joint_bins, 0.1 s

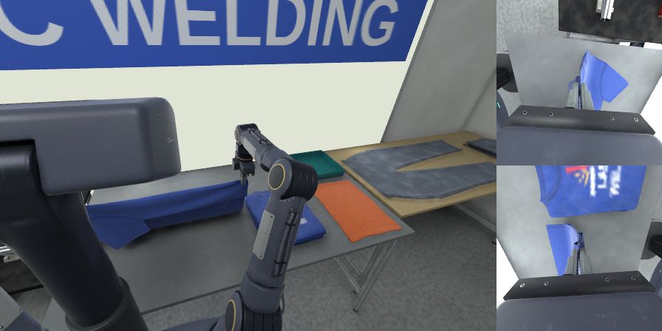R joints 10 23 11 71 -24 78 -89, 538 -320 1062, 14 0 -99, -99 0 -14, 3. L joints 7 23 11 72 -25 78 -85, 536 298 1062, 13 0 -99, 99 1 13, 4. Torso joints 470. Base. Camera -175 -94 1614, 80 -28 -54, -31 -95 3

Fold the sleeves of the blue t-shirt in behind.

127 126 128 126 129 130 128 0 127 127 128 125 128 131 128 0 128 128 128 128
